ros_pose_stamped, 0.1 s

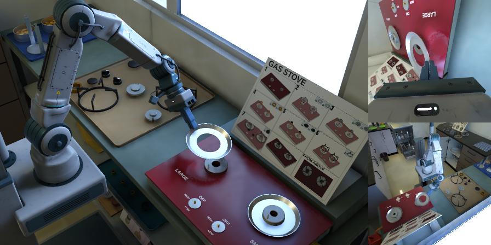R 488 -192 159, 9 -65 -76, -11 75 -65, 2. Base. Camera -189 -1023 1114, 46 60 -66, 79 -61 0
pose: {position: {x: 0.4882, y: -0.1922, z: 0.1593}, orientation: {x: -0.068, y: 0.935, z: -0.347, w: 0.022}}
gripper: {position: 0.0020}
base: {forward: 0.0000, left: 0.0000, turn_left: 0.000}

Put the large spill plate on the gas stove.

pose: {position: {x: 0.4880, y: -0.2354, z: 0.1596}, orientation: {x: -0.004, y: 0.936, z: -0.351, w: -0.001}}
gripper: {position: 0.0038}
